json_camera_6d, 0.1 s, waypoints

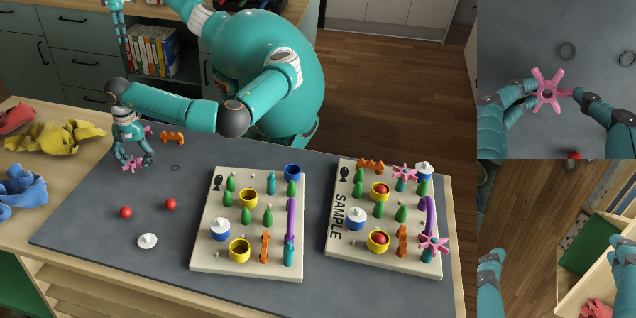R -438 -472 1492, 2 76 64, 28 61 -74, 126, tips 0 -75 146, 12 74 147, -12 74 147. L -300 7 1165, 2 76 65, 97 14 -20, 40, tips 0 28 145, 12 -29 146, -12 -28 146. Base. Camera 1661, -2 -76 -65
{"right": {"position": [-0.438, -0.472, 1.492], "rotation": [0.960, -0.194, 0.201, 0.279, 0.615, -0.738], "gripper": 0.126, "thumb": [0.000, -0.075, 0.146], "index": [0.012, 0.074, 0.147], "middle": [-0.012, 0.074, 0.147]}, "left": {"position": [-0.300, 0.007, 1.165], "rotation": [0.247, -0.630, 0.736, 0.969, 0.144, -0.202], "gripper": 0.040, "thumb": [0.000, 0.028, 0.145], "index": [0.012, -0.029, 0.146], "middle": [-0.012, -0.028, 0.146]}, "base": [0.000, 0.000, 0.000]}

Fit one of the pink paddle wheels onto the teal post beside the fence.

{"right": {"position": [-0.438, -0.471, 1.491], "rotation": [0.958, -0.200, 0.206, 0.286, 0.615, -0.735], "gripper": 0.126, "thumb": [0.000, -0.075, 0.146], "index": [0.012, 0.074, 0.147], "middle": [-0.012, 0.074, 0.147]}, "left": {"position": [-0.255, 0.008, 1.118], "rotation": [0.247, -0.635, 0.732, 0.969, 0.146, -0.201], "gripper": 0.025, "thumb": [0.000, 0.015, 0.142], "index": [0.012, -0.016, 0.144], "middle": [-0.012, -0.017, 0.144]}, "base": [0.000, 0.000, 0.000]}
